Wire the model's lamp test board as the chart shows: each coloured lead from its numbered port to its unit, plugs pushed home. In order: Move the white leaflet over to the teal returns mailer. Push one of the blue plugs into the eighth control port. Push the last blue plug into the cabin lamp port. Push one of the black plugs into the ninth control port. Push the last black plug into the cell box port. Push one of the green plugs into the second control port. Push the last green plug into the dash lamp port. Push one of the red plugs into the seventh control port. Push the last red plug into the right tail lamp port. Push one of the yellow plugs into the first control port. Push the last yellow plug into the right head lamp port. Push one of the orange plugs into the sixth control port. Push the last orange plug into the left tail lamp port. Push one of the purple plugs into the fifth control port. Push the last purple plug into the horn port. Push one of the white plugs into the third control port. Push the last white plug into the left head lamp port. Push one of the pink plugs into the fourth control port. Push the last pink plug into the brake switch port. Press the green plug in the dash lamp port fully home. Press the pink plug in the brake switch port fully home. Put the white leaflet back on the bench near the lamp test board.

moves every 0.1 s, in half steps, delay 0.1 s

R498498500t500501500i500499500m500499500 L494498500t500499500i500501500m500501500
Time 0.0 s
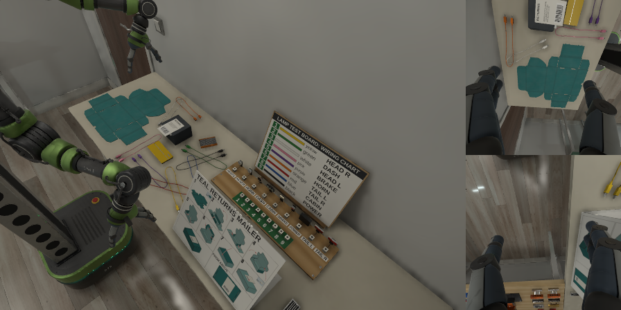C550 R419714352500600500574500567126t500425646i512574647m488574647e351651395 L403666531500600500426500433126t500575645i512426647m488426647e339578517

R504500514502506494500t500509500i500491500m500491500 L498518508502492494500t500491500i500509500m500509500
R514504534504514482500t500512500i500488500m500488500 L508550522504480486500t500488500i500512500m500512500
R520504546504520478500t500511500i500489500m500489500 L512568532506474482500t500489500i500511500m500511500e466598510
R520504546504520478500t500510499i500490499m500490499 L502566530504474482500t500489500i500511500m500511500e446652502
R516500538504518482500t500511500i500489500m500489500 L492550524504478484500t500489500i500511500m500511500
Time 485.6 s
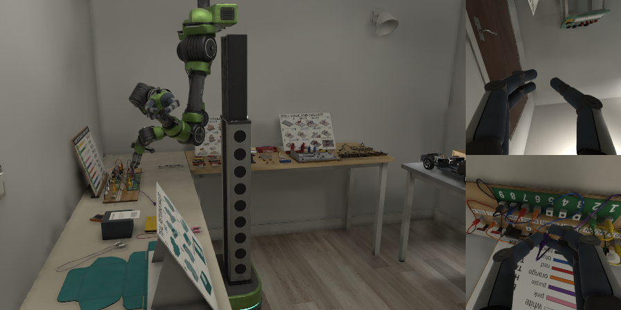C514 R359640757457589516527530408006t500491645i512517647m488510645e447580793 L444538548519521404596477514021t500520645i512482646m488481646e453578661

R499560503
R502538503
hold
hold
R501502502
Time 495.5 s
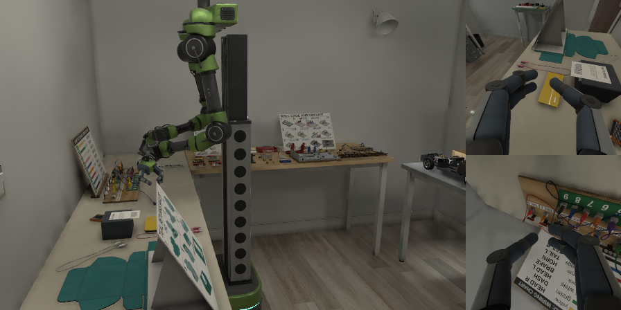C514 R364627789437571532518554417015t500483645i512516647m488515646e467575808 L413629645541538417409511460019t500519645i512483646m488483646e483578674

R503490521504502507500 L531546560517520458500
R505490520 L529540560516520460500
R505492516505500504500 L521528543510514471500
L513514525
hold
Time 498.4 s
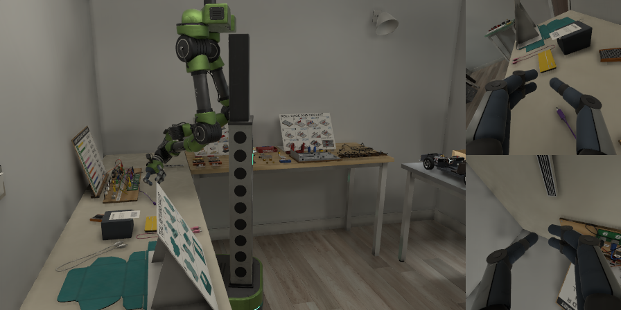C514 R390626820446567551493557418015t500483645i512516647m488515646e496574808 L406637674516535408408540499019t500519645i512483646m488483646e471578671

L480522521509490499500
L459546541515478498500
L437564558522468498500
L435570559523466496500
L460572535520476498500
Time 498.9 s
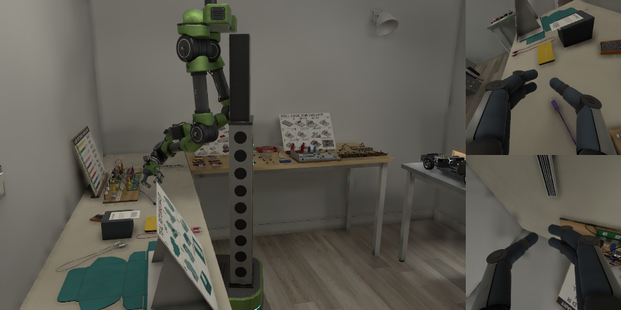C514 R391625820446567551493557418015t500483645i512516647m488515646e496574808 L402643679524540412409540493019t500519645i512483646m488483646e464580678

L492572507
L513554490
L514530489503498501500
hold
hold
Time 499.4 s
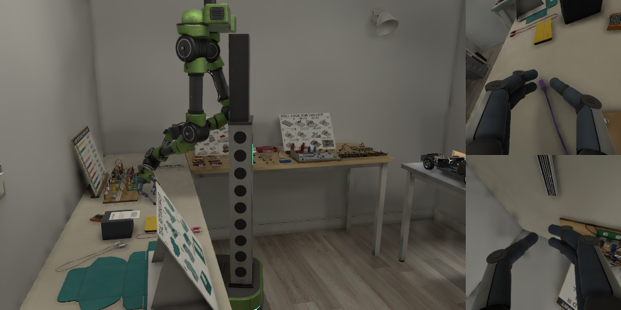C514 R390626820446567551493557418015t500483645i512516647m488515646e496574808 L398655682534546418410542487019t500519645i512483646m488483646e456581685

hold
L507518491500496500500
L513534483500494500500
L522540478500494500500
L524534478
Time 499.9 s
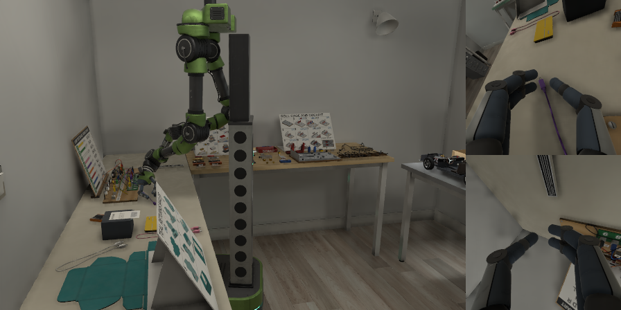C514 R390626820446567551493557418015t500483645i512516647m488515646e496574808 L399658681535546419411542485019t500519645i512483646m488483646e455581686

L519526484
L511520491
L504516495
L502512499
L502510499
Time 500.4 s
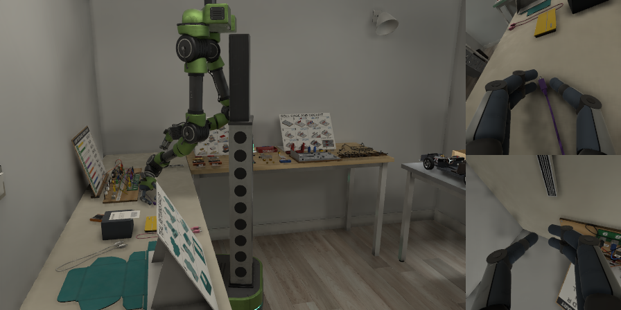C514 R390626820446567551493557418015t500483645i512516647m488515646e496574808 L402663678537546419411542484018t500518645i512483646m488483646e455581686

Lt500501501
hold
Lt500504502
hold
Lt500506502
Lt500502501m500509500
Lt500492500m500518493
